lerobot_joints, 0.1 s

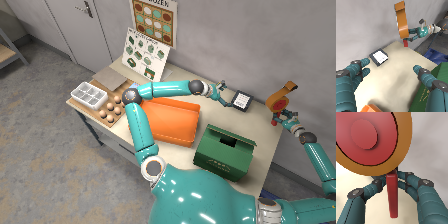R joints 62 81 -36 95 95 -21 74, 688 -301 182, 80 49 -35, 54 -84 8, 16, tips 0 -16 144, 12 17 146, -12 17 145. L joints 131 73 -85 109 -83 37 -76, 573 19 326, 50 -65 -57, -82 -56 -9, 95, tips 0 57 145, 12 -55 146, -12 -56 146. Torso joints 404. Base. Camera -138 78 1117, 52 21 -83, 36 -93 -1
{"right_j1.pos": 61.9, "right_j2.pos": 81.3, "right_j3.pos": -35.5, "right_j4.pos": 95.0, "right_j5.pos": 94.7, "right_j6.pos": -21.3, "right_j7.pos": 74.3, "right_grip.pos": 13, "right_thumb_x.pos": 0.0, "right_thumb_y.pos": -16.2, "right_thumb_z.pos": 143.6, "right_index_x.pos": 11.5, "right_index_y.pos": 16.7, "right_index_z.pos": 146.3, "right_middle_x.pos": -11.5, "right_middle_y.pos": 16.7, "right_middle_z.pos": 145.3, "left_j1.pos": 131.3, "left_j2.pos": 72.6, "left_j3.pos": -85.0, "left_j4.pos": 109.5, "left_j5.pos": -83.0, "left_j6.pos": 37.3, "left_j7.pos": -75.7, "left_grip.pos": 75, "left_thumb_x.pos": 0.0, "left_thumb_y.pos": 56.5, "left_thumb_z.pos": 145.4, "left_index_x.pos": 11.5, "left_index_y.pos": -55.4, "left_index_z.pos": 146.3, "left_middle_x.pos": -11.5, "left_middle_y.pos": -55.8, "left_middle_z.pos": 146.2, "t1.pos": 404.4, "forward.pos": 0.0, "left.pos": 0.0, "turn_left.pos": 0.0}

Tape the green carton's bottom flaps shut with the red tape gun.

{"right_j1.pos": 60.5, "right_j2.pos": 81.6, "right_j3.pos": -34.7, "right_j4.pos": 95.2, "right_j5.pos": 91.5, "right_j6.pos": -18.2, "right_j7.pos": 65.7, "right_grip.pos": 1, "right_thumb_x.pos": 0.0, "right_thumb_y.pos": 5.9, "right_thumb_z.pos": 132.9, "right_index_x.pos": 11.5, "right_index_y.pos": -5.1, "right_index_z.pos": 136.4, "right_middle_x.pos": -11.5, "right_middle_y.pos": -2.4, "right_middle_z.pos": 137.3, "left_j1.pos": 131.4, "left_j2.pos": 72.7, "left_j3.pos": -85.1, "left_j4.pos": 109.7, "left_j5.pos": -83.2, "left_j6.pos": 37.2, "left_j7.pos": -75.5, "left_grip.pos": 76, "left_thumb_x.pos": 0.0, "left_thumb_y.pos": 56.3, "left_thumb_z.pos": 145.3, "left_index_x.pos": 11.5, "left_index_y.pos": -55.7, "left_index_z.pos": 146.3, "left_middle_x.pos": -11.5, "left_middle_y.pos": -55.4, "left_middle_z.pos": 146.3, "t1.pos": 404.6, "forward.pos": 0.0, "left.pos": 0.0, "turn_left.pos": 0.0}
